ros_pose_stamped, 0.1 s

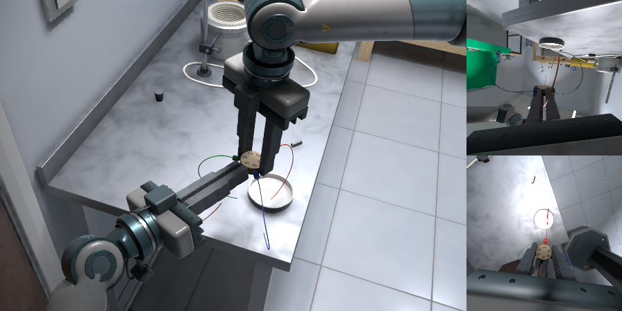R 632 -71 161, 0 0 -100, -96 -27 0, 39. L 621 -32 154, 27 -96 0, 94 26 -24, 7. Camera 173 229 717, 61 -34 -71, -44 -90 6
right_pose: {position: {x: 0.6319, y: -0.0714, z: 0.1611}, orientation: {x: 0.798, y: -0.602, z: 0.000, w: 0.000}}
right_gripper: {position: 0.0388}
left_pose: {position: {x: 0.6206, y: -0.0320, z: 0.1537}, orientation: {x: 0.356, y: 0.610, z: -0.493, w: 0.509}}
left_gripper: {position: 0.0072}

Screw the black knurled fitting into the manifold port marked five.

right_pose: {position: {x: 0.6317, y: -0.0711, z: 0.1610}, orientation: {x: 0.798, y: -0.602, z: -0.001, w: 0.001}}
right_gripper: {position: 0.0000}
left_pose: {position: {x: 0.6210, y: -0.0316, z: 0.1535}, orientation: {x: 0.520, y: 0.474, z: -0.319, w: 0.635}}
left_gripper: {position: 0.0003}
